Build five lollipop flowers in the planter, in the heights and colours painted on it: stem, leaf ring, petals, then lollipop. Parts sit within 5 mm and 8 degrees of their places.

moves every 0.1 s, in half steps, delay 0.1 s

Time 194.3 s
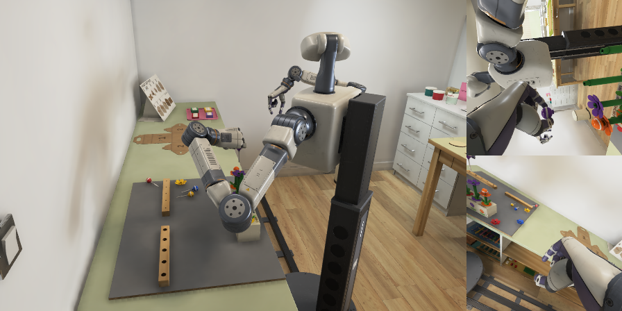C524 R554632689503598480401500484017t515524625i515570625m506543574r490540566l479539560e653606688 L504630558531551580405518525012t515473625i515437626m507455563r490458557l478459551e501644467

L503544500499504502500
L500526500
L498514499
L498508499
hold
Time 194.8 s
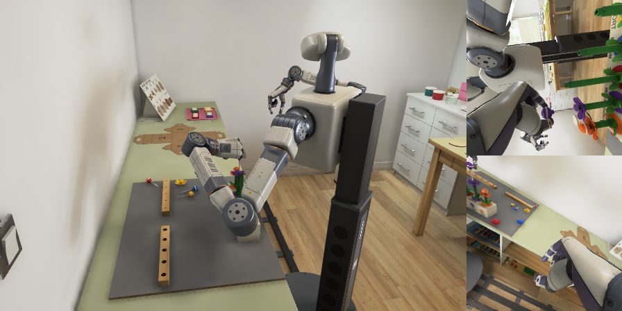C524 R554632689503598480401500484017t515524625i515570625m506543574r490540566l479539560e653606688 L505638558533551579406517528012t515473625i515437626m507455563r490458557l478459551e505649468

hold
hold
L499500502
L499504504499500502500
L499508504
L500510503
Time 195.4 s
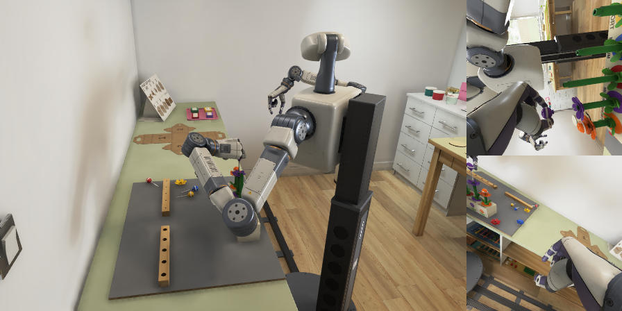C524 R554632689503598480401500484017t515524625i515570625m506543574r490540566l479539560e653606688 L505639558533552579405517528012t515473625i515437626m507455563r490458557l478459551e505649468

L500512500
L501512498
L501512498
hold
hold
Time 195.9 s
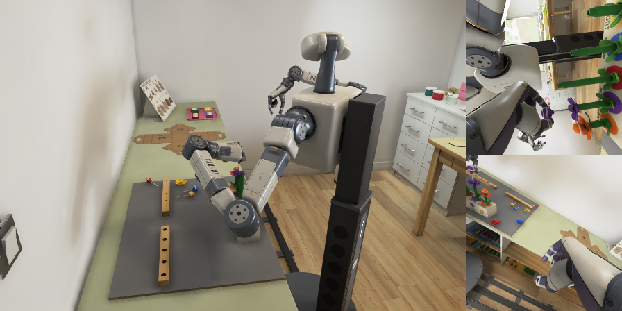C524 R554632689503598480401500484017t515524625i515570625m506543574r490540566l479539560e653606688 L505642558533552579405517528012t515473625i515437626m507455563r490458557l478459551e506650468

L500500500497500500500
hold
hold
L500514500
L500526500
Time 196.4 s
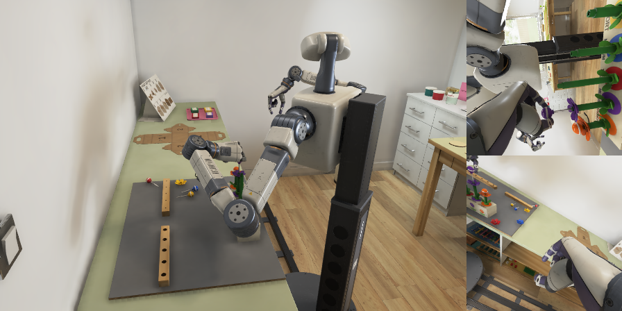C524 R554632689503598480401500484017t515524625i515570625m506543574r490540566l479539560e653606688 L505642558532553579405517528012t515473625i515437626m507455563r490458557l478459551e506650468

L500536500
L500538500502500501500e518510496
L500534500
L500526500
L500516500
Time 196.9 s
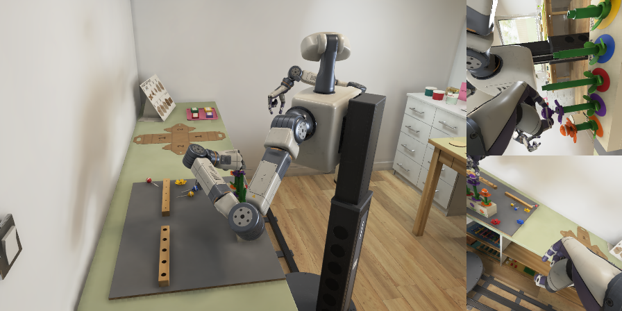C524 R554633689503598480401500484017t515524625i515570625m506543574r490540566l479539560e653606688 L505651558532552579405517528012t515473625i515437626m507455563r490458557l478459551e510652468

L500510500
hold
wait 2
L500498500t501495499i501504499
Lt501500500i500501500
L500494500t500502500i500498500
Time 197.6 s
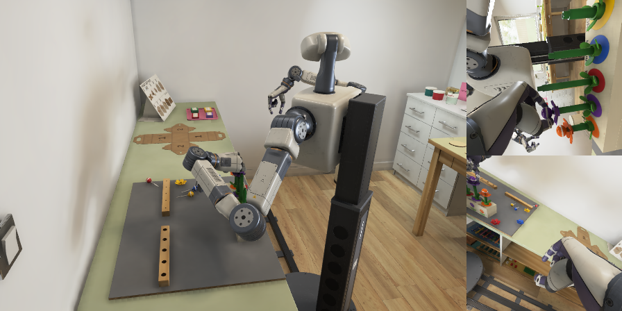C524 R554632689503598480401500484017t515524625i515570625m506543574r490540566l479539560e653606688 L505653558532552579405517528012t515474625i515437626m507455563r490458557l478459551e511653468

L500492500t500504500i500496500
L497484500t500507500i500490500m500500502r500501502l500501501
L496476499500498500500t500505500i500492500m500499504r500500504l500501504
L493472500497492500500t500502500m500502508r500501503l500501503
L491470496494484501500m499502508r500501506l501502503
